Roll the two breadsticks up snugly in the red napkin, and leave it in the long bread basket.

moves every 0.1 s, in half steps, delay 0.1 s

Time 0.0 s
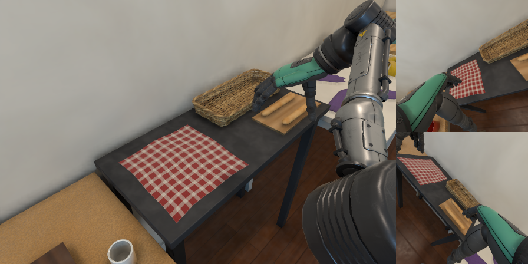C538 R625580415500600500413500550096t515488623i521606624m504606625r487607622l472604602e719563375 L550584370500600499586499449096t515512623i521394624m504394625r487393622l472396602e541557280

hold
B503499502
B511497508
R498500501 B520494516
B529492523
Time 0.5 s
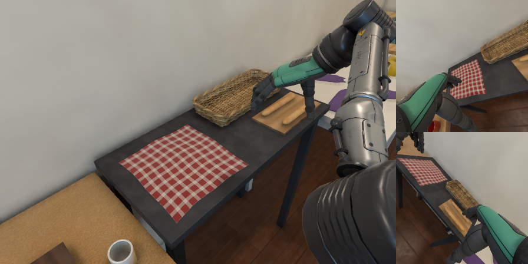C538 R621579417500600500412500548096t515488623i521606624m504606625r487607622l472604602e714563379 L546583370500600499587500451096t515512623i521394624m504394625r487393622l472396602e539557281

B533490526
B533490526
B528492522
B520495516
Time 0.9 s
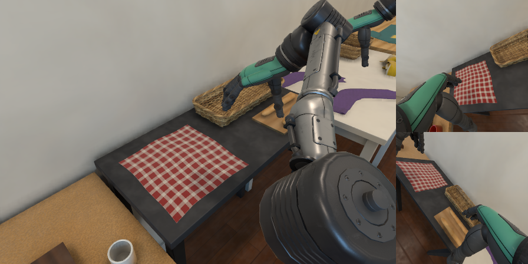C538 R601580426500600500409501542096t515488623i521606624m504606625r487607622l472604602e698563394 L530585374501600499591499458096t515512623i521394624m504394625r487393622l472396602e530557283

hold
hold
hold
hold
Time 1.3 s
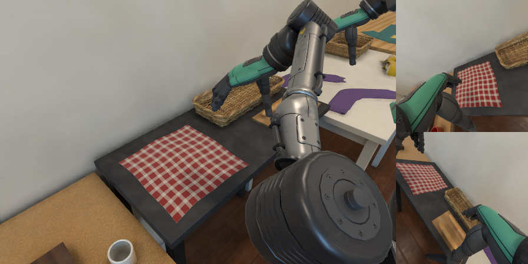C538 R599579426500600500409500541096t515488623i521606624m504606625r487607622l472604602e696563396 L528584373500600499591499459096t515512623i521394624m504394625r487393622l472396602e529557283

hold
hold
hold
hold
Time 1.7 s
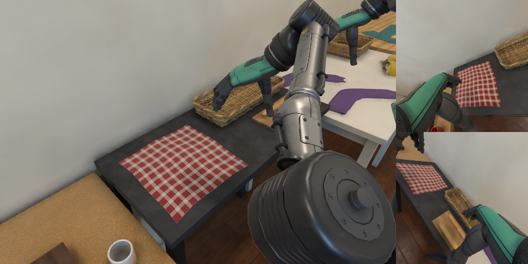C538 R598580426500600500409500541096t515488623i521606624m504606625r487607622l472604602e696563396 L528584374500600499591499459096t515512623i521394624m504394625r487393622l472396602e529557283

hold
hold
hold
Rt500499500i500501500
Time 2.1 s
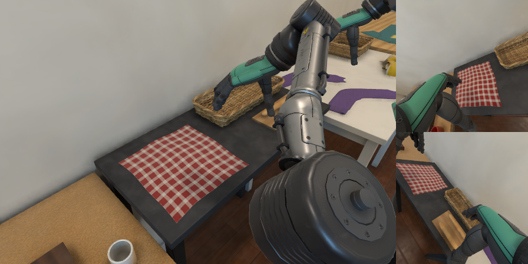C538 R598580426500600500409500541096t515488623i521606624m504606625r487607622l472604602e696563396 L528584373500600499591499459096t515512623i521394624m504394625r487393622l472396602e529557283

Rt500494498i500507497m500504498r500502499
Rt500486493i500515492m500511494r500508496l500504497
Rt502481488i500521485m500517489r500516490l499511492
Rt501482487i500518487m500516488r500517488l499515488
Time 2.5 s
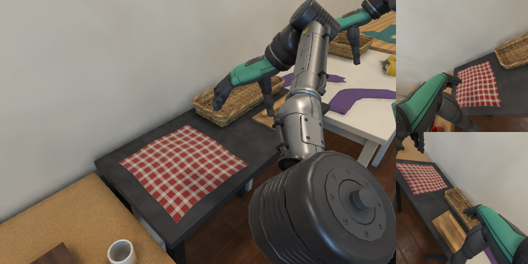C538 R598580426500600500409500541096t516475617i521619618m504617619r487615617l472608600e696563396 L528584373500600499591499459096t515512623i521394624m504394625r487393622l472396602e529557283

Rt499490491l498515486
Rt499496495i500505494m500508493r500507494
Rt499498497i500502497r500506495
Rt500499498l499504496
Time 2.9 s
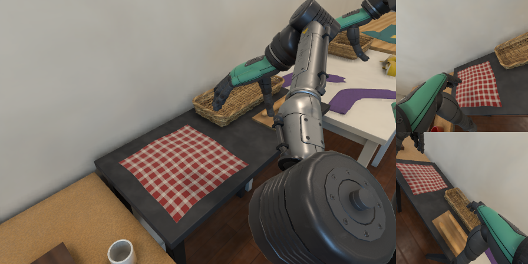C538 R598580426500600500409500541096t515464607i521629608m504630609r487629607l471620589e696563396 L528584373500600499591499459096t515512623i521394624m504394625r487393622l472396602e529557283

R499504503500502500500t500504504i500494505m500494505r500495504l501496504 L492504495500502500500t500495501i500505501m500505500r500505500l500503502
R495518510500506500500t500511509i500489509m500489509r500494505l501496504e497514516 L477516483500508500500t500490501i500510501m500511500r500511500l500508504
R489534521500510500500t500506505i500498501m500499500l500499501e496518523 L455530472500512500500t500489501i500512501m500512500r500512500l500509504
R482548532500514500500t500499499i500499500m500499500l500499500 L436542462500516500500t500487500i500512500m500512500r500512500l501508504
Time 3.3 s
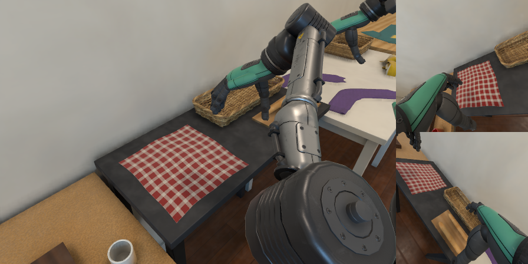C538 R597583428500600500410500544096t515471613i521622613m504623614r487625610l472616593e695565398 L524587370500600499589500454083t515503624i521405626m504404625r488403622l472403606e526560279

R480558538500516500500t500501500i500497502m500497503r500495503 L427550455500520500500t500488500i500511500m500512500r500512500l501506503
R481564539500518500500i500497503m500496504 L423552450500522500500t500488500i500511500m500512500r500512500l500510502
R481564541502520499500t500503502i500497503m500496503 L425550449500522500500t500487500i500511500m500512500r500512500l500511502
R481564541502520499500i500498502r500499501 L424550452502522499500t500499500i500503500m500504500r500505500l500508500
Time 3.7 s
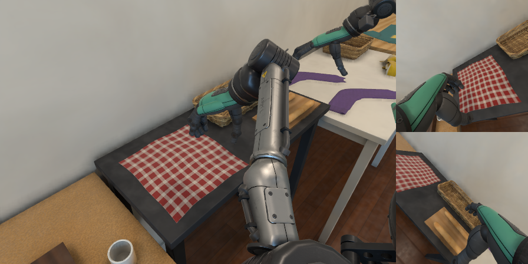C538 R593596437500600499417501555096t515472613i521621615m504621616r487620613l472613596e693563400 L508598361500600499581499442053t515488624i521419626m504419625r488419622l473415609e520569264

R480564542502520499500t500501501 L425552454502522499500t500493500i500503500m500501500r500505500l500506500e492540434
R480564542501520502500 L424552452500522500500t500501500i500502500m500502500r500502500l500501500
R481564541501518502500t500506503i500494502m500497501 L424550452500522500500t500497500i500505500m500505500r500504500l500504500
R483566539502516499500t500498499i500500499m500500501 L424550452500520500500t500497500i500504500m500505500
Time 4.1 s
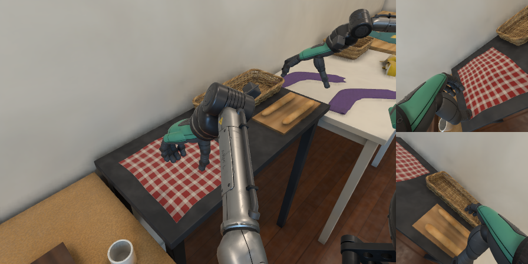C538 R589609445500600499425500566096t515475615i521617617m504619617r487620613l472613596e689560404 L492609351500600500571499429047t515485625i521423626m504423625r488423622l473420609e519578251

R484566536502516499500t499500500i500499500 L424550452500520500500t500488498i500506499m500502499
R488564530501512502500t500499500i500503499m500501500l499503497 L424552452500522500500t500499500i500501500m500501500
R492562524501508502500 L427550455501522502500t500501500
R496554519 L435546458501518502500
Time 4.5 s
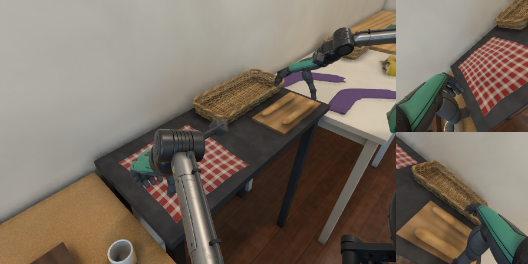C538 R587622452500600499431500572096t515475616i521618616m504619617r487620613l472613595e684560409 L477619341500600500559500419039t515480624i521426625m504425625r488425622l473423609e520586243

R498546511502502499500 L446538465500516500500
R500534506 L460528473500512500500
R500522504 L475516484500508500500
R501510502 L489506493e500496500
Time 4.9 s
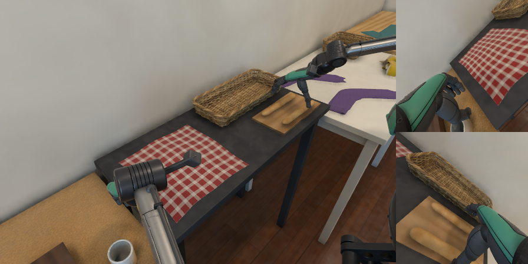C538 R586630453500600500431500573096t515475616i521619616m504619617r487620613l472613595e682560412 L468625335500600500552500414040t515481624i521426626m504425625r488425622l473423609e520590242

hold
hold
hold
hold
Rt500502501i500498501m500498501r500499501l500498501
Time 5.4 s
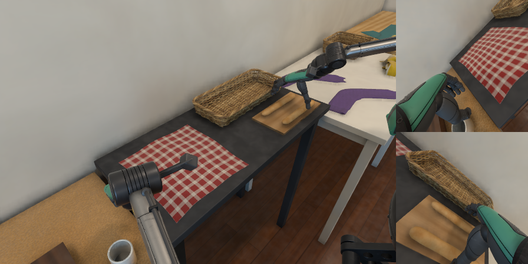C538 R586631453500600500431500573096t515475616i521619616m504619617r487620613l472613595e682560412 L467626335500600500552500414040t515481624i521426626m504425625r488425622l473423609e520589242

R502502499500502500500t500505503i500496503m500495503r500496503
R506506498i500496503r500496503
R506510498500502500500i500501500m500501500r500496503
R504512499t500506502i500497501m500499500l499503498
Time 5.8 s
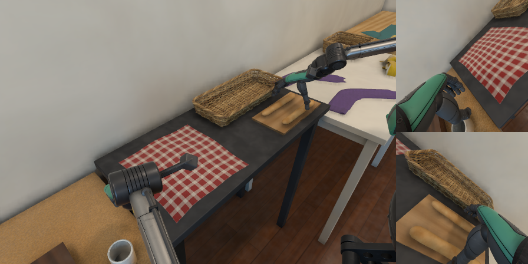C538 R587632453500600500432500574096t515480619i521615619m504615620r488616616l473609599e682560411 L467626335500600500552500414040t515481624i521426626m504425625r488425622l473423609e520589242

R502512499t500499500i500498501m500499501
R500512500t500501500i500497502m500498501
R500512500t500495498i500501500m500500501
R500512500t500499499i501500500m500500501
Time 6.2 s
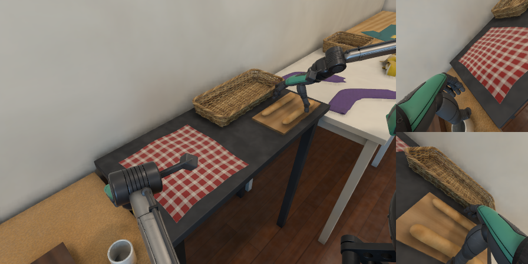C538 R587634453500600500432500574096t515481619i521614620m504615621r488615617l472612597e682560412 L467626335500600500552500414040t515481624i521426626m504425625r488425622l473423609e520589242

R500510500i500500499
R500510500i500499500m500499500
R500512500
R500512500
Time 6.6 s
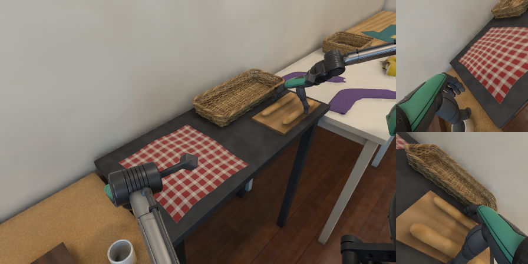C538 R587637453500600500432500574096t515480618i521613619m504614621r488615617l472612597e681561413 L467626335500600500552500414040t515481624i521426626m504425625r488425622l473423609e520589242

R500510500i500501500
R502510499
R502512499
R500512500
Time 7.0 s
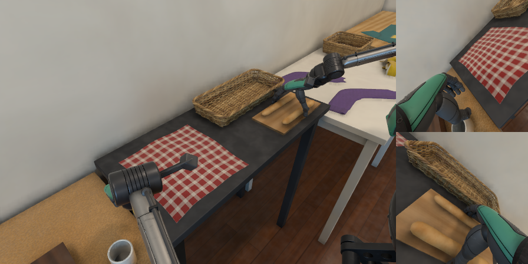C538 R587639453500600500432500574096t515480618i521614619m504614621r488615617l472612597e681561413 L467626335500600500552500414040t515481624i521426626m504425625r488425622l473423609e520589242

R500498500
hold
hold
hold
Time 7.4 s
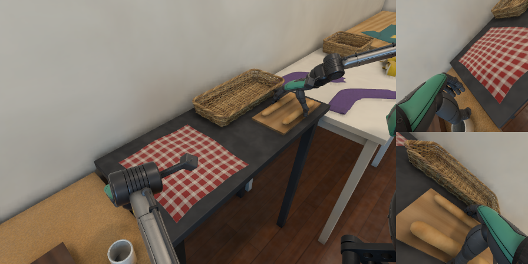C538 R587639453500600500432500574096t515480618i521614619m504614621r488615617l472612597e681561413 L467626335500600500552500414040t515481624i521426626m504425625r488425622l473423609e520589242

hold
hold
hold
R500498500
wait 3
R500494500t500504503i500494503m500495503r500494503l500490507
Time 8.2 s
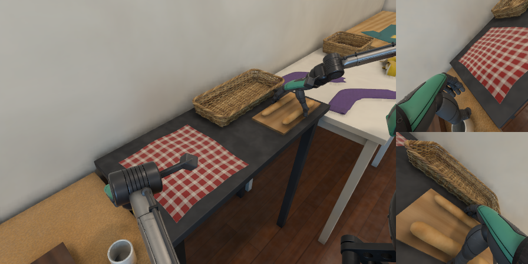C538 R587639453500600500432500574096t515480618i521614619m504614621r488615617l472612597e681561413 L467626335500600500552500414040t515481624i521426626m504425625r488425622l473423609e520589242

R500490500t500510506i500489506m500489505r500488504l500486509
Rt500511505i500489505m500488503r500488503l500487508
Rt500512503i500488503m500489501r500490502l500491504
Rt500511501i500490501m500489500r500490501l500491504
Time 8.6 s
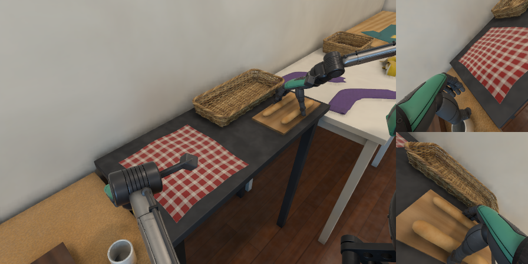C538 R587637453500600500432500574095t515491624i521601625m504601625r488601621l472596606e681561413 L467626335500600500552500414040t515481624i521426626m504425625r488425622l473423609e520589242

Ri500490500m500487500r500487500l500493503
Rt500501500i500488500m500487501r500489500l501490502
Rt500501500i500488500m500487500r500489500l501487501
Rt500507500i500488500m500488500r500488500l500489500
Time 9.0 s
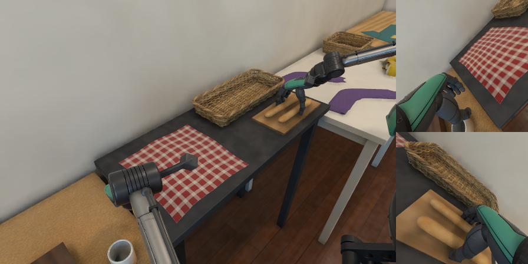C538 R587637453500600500432500574073t515497624i521586625m504585625r488587622l473583610e681561413 L467626335500600500552500414040t515481624i521426626m504425625r488425622l473423609e520589242

Rt500513500i500488500m500488500r500488500l500491499
Rt500513500i500488500m500488500r500488500l500497500
Rt500513500i500490500m500495500r500495500l500496500
Rt500502500i500500499m500500499r500495500
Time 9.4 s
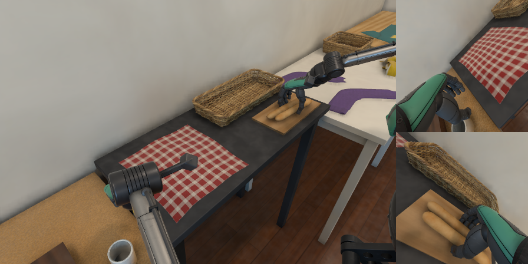C538 R587637453500600500432500574052t515507624i521575626m504574626r488573622l473575609e681561413 L467626335500600500552500414040t515481624i521426626m504425625r488425622l473423609e520589242

Rt500507500i500499499m500500499
Rt500512500i500496499m500498499r500499500
Rt500513500i500494500m500497500r500498499
Rt500514499i500493499m500496499l500498500
Rt500513499m500495499
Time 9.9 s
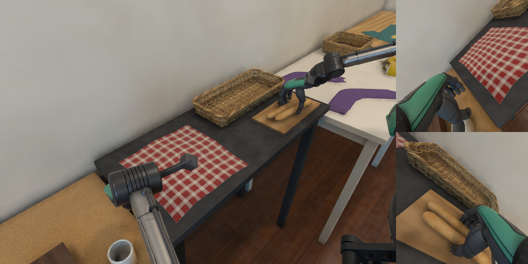C538 R587637453500600500432500574051t515508625i521575625m504574625r487573622l473572609e681561413 L467626335500600500552500414040t515481624i521426626m504425625r488425622l473423609e520589242

Rr500498500
hold
hold
hold
hold
hold
hold
hold
hold
Rt499513499
hold
Rm501496499
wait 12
Rr501497499
hold
Rr500498499
hold
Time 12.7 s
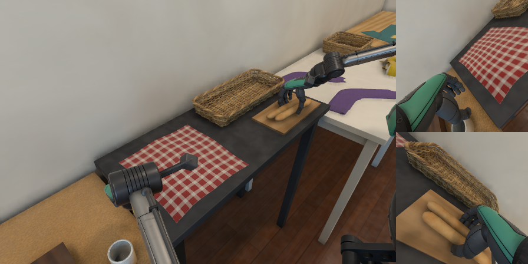C538 R587638453500600500432500574051t515508624i521575625m504574625r488573621l472571609e681561413 L467626335500600500552500414040t515481624i521426626m504425625r488425622l473423609e520589242

hold
R493474494r500499500
R485446484
R471428475t500513499
R459430466
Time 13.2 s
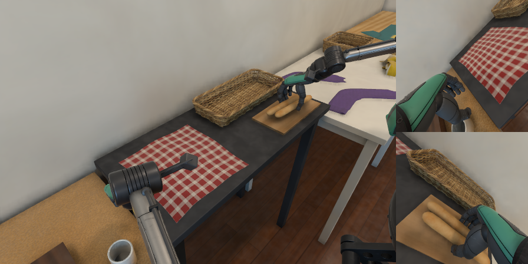C538 R584629451500600500432500574051t515508624i521575625m504574625r488573622l472571609e681560413 L467626335500600500552500414040t515481624i521426626m504425625r488425622l473423609e520589242

R435448454
R419470443m499497499
R414490443498498501500
R417498446m500496500
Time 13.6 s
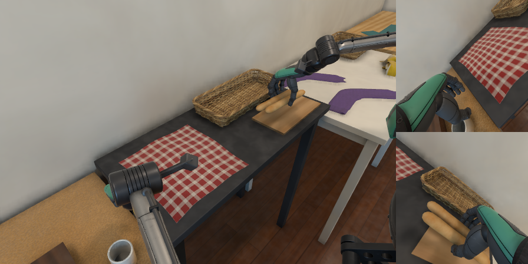C538 R569622440501600500432500573051t515508624i521575625m504574625r488573622l472571609e672568423 L467626335500600500552500414040t515481624i521426626m504425625r488425622l473423609e520589242

R431500453
R451500467t501513499e413682552
R468500478m500496499r500498499e422666525
R470498477e426612509
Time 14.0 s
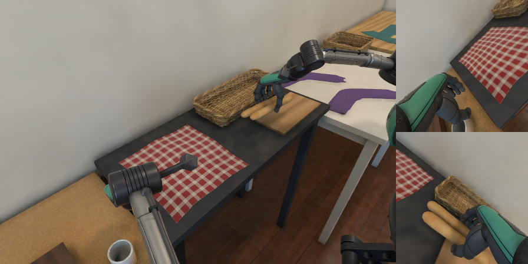C538 R558622433500600500432500573051t515508624i521575625m504574626r488573622l472571609e655599434 L467626336500600500552500414040t515481624i521426626m504425625r488425622l473423609e520589242

R470498477
R467498476
R465498475t500513499r501499500e444528500
R445498461e415534496
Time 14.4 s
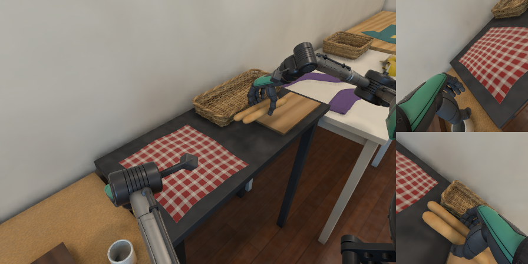C538 R552622428500600500431500573051t515508624i521575625m504574626r488573621l472571609e642610434 L467626335500600500552500414040t515481624i521426626m504425625r488425622l473423609e520589242

R419498445500498500500e382538487
R404500432r500499500
R401498431500498500500e379510473
R404498432e393490472
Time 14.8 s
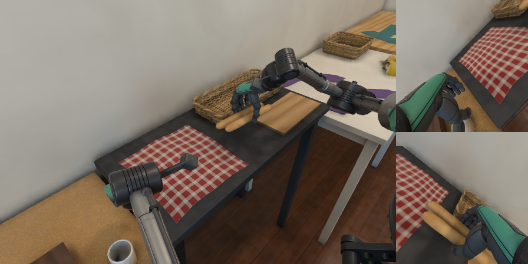C538 R533622416500600500431501572051t515508624i521575625m504574626r488573621l472571609e617615431 L467626335500600500552500414040t515481624i521426626m504425625r488425622l473423609e520589242

R405496435501498502500e399486465
R405498435e402492456
R404500434e405492448
R404500434
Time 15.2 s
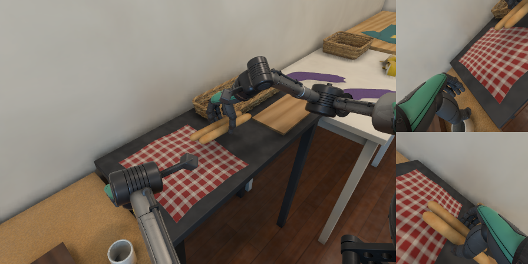C538 R514621403501600500430500572051t515508624i521575625m504574626r488573621l472571609e597613422 L467626335500600500552500414040t515481624i521426626m504425625r488425622l473423609e520589242

R405502435501498502500
R408508439
R415518445
R435544463
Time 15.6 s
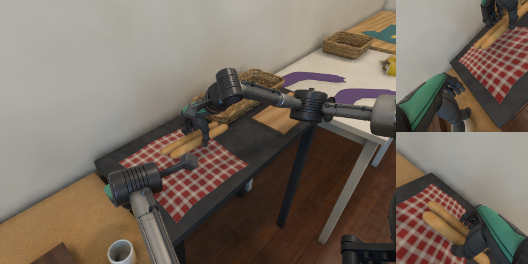C538 R495623390501600501430500571051t515508624i521575625m504574626r488573621l472571609e581610409 L467626335500600500552500414040t515481624i521426626m504425625r488425622l473423609e520589242

R457564482
R480568497
R492554501
R497542503t499513500e508514505
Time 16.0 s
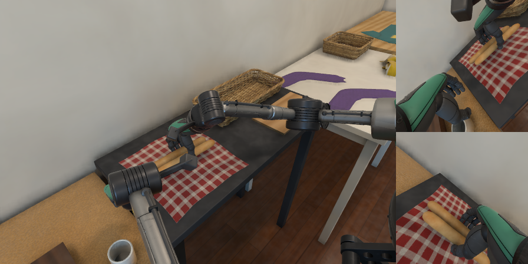C538 R489635387500600500430500571051t515508624i521575625m504574626r488573621l472571609e579614405 L467626335500600500552500414040t515481624i521426626m504425625r488425622l473423609e520589242

R499534503
R501520502
R502508499t500513499
Ri499494500
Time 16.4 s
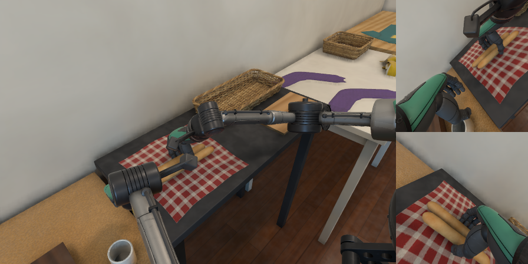C538 R488640388500600500430500571051t515508625i521575625m504574626r488573622l472571609e580615405 L467626335500600500552500414040t515481624i521426626m504425625r488425622l473423609e520589242

hold
hold
Ri500493499
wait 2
Rt501513499
hold
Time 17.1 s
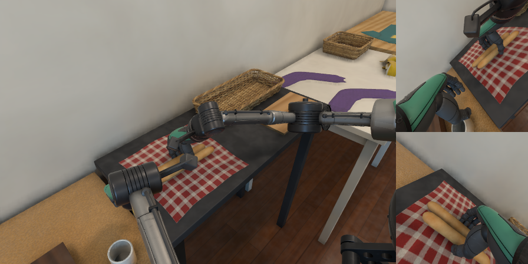C538 R488640388500600500430500571051t515509624i521575626m504574626r488573622l472571609e580615405 L467626335500600500552500414040t515481624i521426626m504425625r488425622l473423609e520589242

Rt500509500i500496499m500497499
R500498500500498500500t500503500i500499500m500499500r500499500
Rt500499500i500501500m500501500r500501500l500501500
Rt500499500i500501500m500502500r500502500l500502500
Rt500498500i500502500m500502500r500503500l500503500
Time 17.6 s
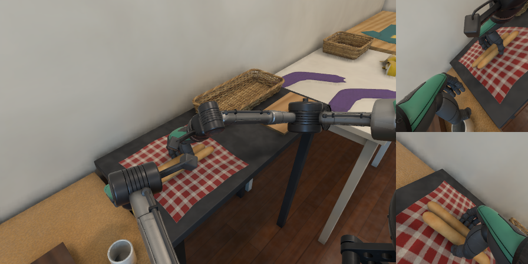C538 R488640388500600500429500570054t515507624i521576626m504575626r488574622l472571609e580615405 L467626335500600500552500414040t515481624i521426626m504425625r488425622l473423609e520589242

Rt500498500i500503500m500503500r500503500l500503500
Rt500495500i500508500m500508500r500508500l500508500
Rt500497500i500509500m500510500r500510500l500513500
Rt500501500l501511500
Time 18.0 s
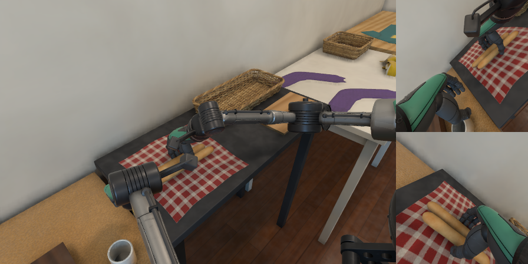C538 R488639388500600500429500570064t515503624i521582626m504581626r488580622l472578610e580615405 L467626335500600500552500414040t515481624i521426626m504425625r488425622l473423609e520589242

Rt500504500r500504500
R500494500l500502500 L503500501
R502476499l500502500 L514500508
R506456500 L526504518
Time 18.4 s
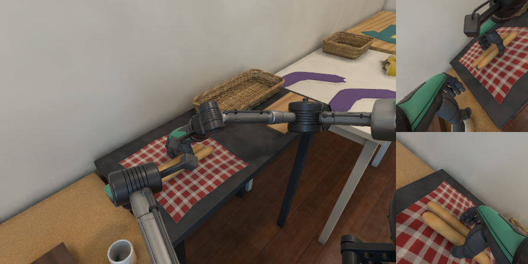C538 R488639388500600500429500570066t515506624i521587626m504587626r488586622l473588609e580615405 L468626336500600500552500414040t515481624i521426626m504425625r488425622l473423609e520589242

R527450498500496500500t500501500l500501500 L539506530
R553460499500492500500 L551508538
R582480501500486500500 L557508543
R599496501499482498500 L559508542
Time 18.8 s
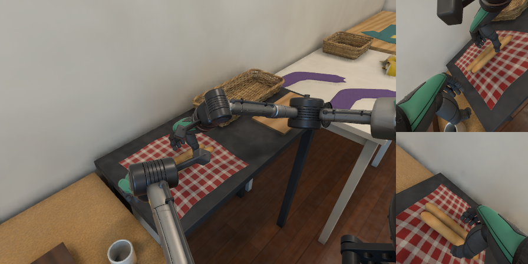C538 R495630387499600500426499568065t515507624i521587626m504587626r488586622l473589609e585615411 L476627342500600500552500414040t515481624i521426626m504425625r488425622l473423609e519589244

R607504500499482498500e575522557 L556510541e496496517
R606506496499482498500 L548516535e497498514
R593514492499484498500 L533526524e497504510
R575524489499488498500i500499500 L520534514502502499500
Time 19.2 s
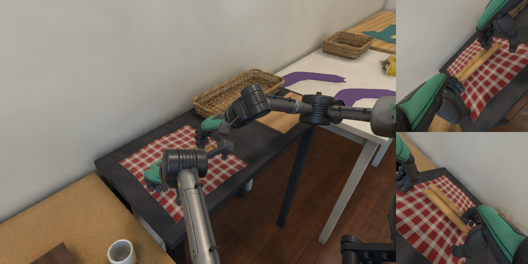C538 R517631387499600500418499558065t515507624i521587626m504587626r488586622l473589609e600619421 L486630350500600500552500414040t515481624i521426626m504425625r488425622l473423609e519589247

R548530486 L508530505
R527528486 L503522501
R512518491 L502512499
hold
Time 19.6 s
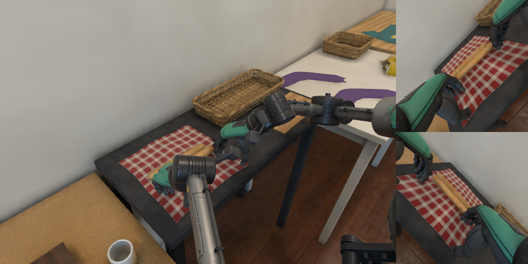C538 R525636384499600500416499555064t515507624i521586626m504587626r488586622l473589609e605622423 L488636351500600500551500414040t515481624i521426626m504425625r488425622l473423609e519592247

hold
R500500500500498500500i500501500m500499500l500501500
R501502497t500506500i500495500m500494500r500494500l500496500 L498502501
R501506497t500512500i500489500m500488500r500489500l500490500 L496506501
